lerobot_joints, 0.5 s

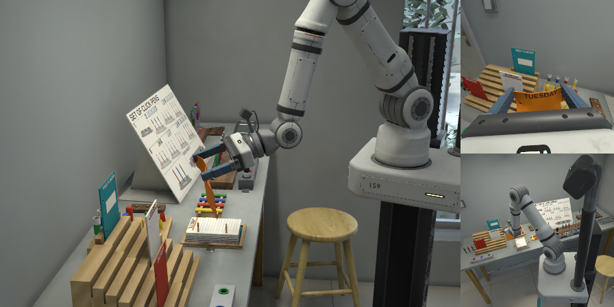R joints 38 32 133 15 -57 -11, 486 -396 1021, 59 -74 -32, -75 -65 12, 94. Torso joints 554. Base. Camera 1723 303 1531, -85 -43 -32, -45 89 0
{"j1.pos": 38.0, "j2.pos": 32.3, "j3.pos": 133.3, "j4.pos": 15.5, "j5.pos": -57.3, "j6.pos": -11.0, "grip.pos": 86, "t1.pos": 554.5, "forward.pos": 0.0, "left.pos": 0.0, "turn_left.pos": 0.0}

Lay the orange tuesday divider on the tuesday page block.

{"j1.pos": 49.3, "j2.pos": 34.9, "j3.pos": 136.3, "j4.pos": 0.3, "j5.pos": -49.4, "j6.pos": -0.6, "grip.pos": 85, "t1.pos": 554.5, "forward.pos": 0.2, "left.pos": 0.0, "turn_left.pos": 0.0}
